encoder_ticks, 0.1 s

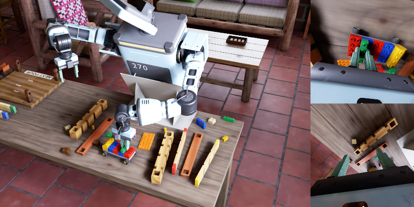R joints 148 69 -108 123 107 -97 -10, 385 -335 310, 1 -2 -100, -88 47 -2, 75. L joints 97 17 -87 81 75 -86 61, 529 61 73, 1 -1 -100, -5 -100 0, 15. Torso joints 442. Base. Camera 1609 740 1244, -74 -34 -58, -41 91 -2
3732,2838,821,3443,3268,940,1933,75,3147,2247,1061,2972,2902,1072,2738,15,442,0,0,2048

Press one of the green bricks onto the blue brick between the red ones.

3731,2836,821,3440,3268,940,1932,75,3140,2247,1058,2966,2895,1080,2736,0,441,0,0,2048
